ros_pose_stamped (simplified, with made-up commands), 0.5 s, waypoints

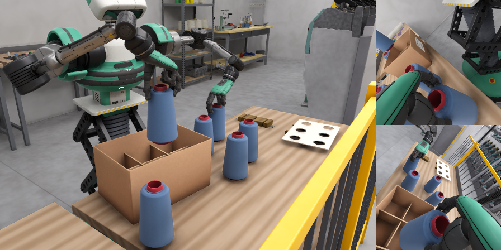R 502 -131 354, 0 0 -100, 13 99 0, 68, tips 15 3 125, 24 86 125, 6 86 125, -10 42 56, -22 42 51. L 313 341 154, 0 0 -100, 2 100 0, 67, tips 15 -6 125, 24 -88 125, 6 -88 125, -10 -43 56, -22 -42 50. Base. Camera 1183 -674 597, -67 64 -37, 69 72 0
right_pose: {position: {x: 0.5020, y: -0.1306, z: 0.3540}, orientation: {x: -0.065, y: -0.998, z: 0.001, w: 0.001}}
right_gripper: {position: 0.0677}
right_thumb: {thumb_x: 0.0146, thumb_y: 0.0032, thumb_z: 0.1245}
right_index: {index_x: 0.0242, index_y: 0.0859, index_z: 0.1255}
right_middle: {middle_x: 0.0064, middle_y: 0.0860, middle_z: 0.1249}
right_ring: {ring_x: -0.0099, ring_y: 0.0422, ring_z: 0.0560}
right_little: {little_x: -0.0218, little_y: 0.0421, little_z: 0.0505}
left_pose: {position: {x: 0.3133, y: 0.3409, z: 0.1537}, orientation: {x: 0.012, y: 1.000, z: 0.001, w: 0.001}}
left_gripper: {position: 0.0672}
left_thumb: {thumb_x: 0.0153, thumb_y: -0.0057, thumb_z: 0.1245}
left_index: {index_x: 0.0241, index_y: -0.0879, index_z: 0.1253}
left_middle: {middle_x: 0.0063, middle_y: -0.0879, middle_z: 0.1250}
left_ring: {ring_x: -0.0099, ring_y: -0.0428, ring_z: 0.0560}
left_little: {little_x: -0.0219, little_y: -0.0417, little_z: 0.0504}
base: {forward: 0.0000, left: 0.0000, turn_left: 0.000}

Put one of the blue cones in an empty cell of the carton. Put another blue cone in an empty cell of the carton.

right_pose: {position: {x: 0.5078, y: -0.1267, z: 0.2085}, orientation: {x: -0.058, y: -0.998, z: 0.003, w: 0.001}}
right_gripper: {position: 0.0531}
right_thumb: {thumb_x: 0.0170, thumb_y: 0.0293, thumb_z: 0.1231}
right_index: {index_x: 0.0228, index_y: 0.0709, index_z: 0.1244}
right_middle: {middle_x: 0.0062, middle_y: 0.0741, middle_z: 0.1230}
right_ring: {ring_x: -0.0100, ring_y: 0.0424, ring_z: 0.0559}
right_little: {little_x: -0.0210, little_y: 0.0413, little_z: 0.0508}
left_pose: {position: {x: 0.3130, y: 0.3420, z: 0.1533}, orientation: {x: 0.012, y: 1.000, z: 0.000, w: 0.002}}
left_gripper: {position: 0.0526}
left_thumb: {thumb_x: 0.0163, thumb_y: -0.0330, thumb_z: 0.1214}
left_index: {index_x: 0.0227, index_y: -0.0730, index_z: 0.1244}
left_middle: {middle_x: 0.0062, middle_y: -0.0739, middle_z: 0.1229}
left_ring: {ring_x: -0.0100, ring_y: -0.0430, ring_z: 0.0559}
left_little: {little_x: -0.0215, little_y: -0.0417, little_z: 0.0503}
base: {forward: 0.0000, left: -0.0001, turn_left: 0.000}
